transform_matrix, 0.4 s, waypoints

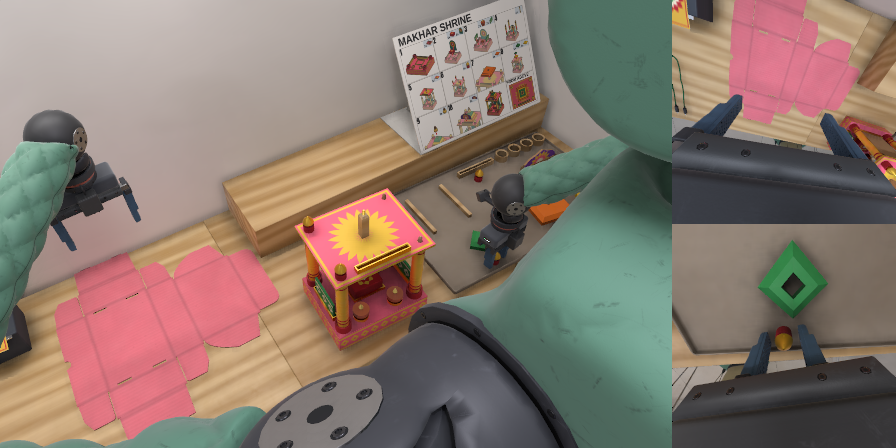R 487 -436 23, 0 0 -100, 9 -100 0, 39. L 809 301 318, 0 0 -100, 0 -100 0, 110. Base. Camera 7 294 1043, 57 -35 -74, -56 -83 -4
right matrix: 0.996 0.091 -0.003 0.487 0.091 -0.996 -0.002 -0.436 -0.003 0.001 -1.000 0.023; gripper: 0.039
left matrix: 1.000 0.000 -0.002 0.809 0.000 -1.000 0.001 0.301 -0.002 -0.001 -1.000 0.318; gripper: 0.110
base: 0.000 0.000 0.000

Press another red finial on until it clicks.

right matrix: 0.996 0.091 -0.003 0.487 0.091 -0.996 -0.001 -0.436 -0.003 0.001 -1.000 0.023; gripper: 0.000
left matrix: 1.000 0.000 -0.002 0.809 0.000 -1.000 0.000 0.301 -0.002 0.000 -1.000 0.318
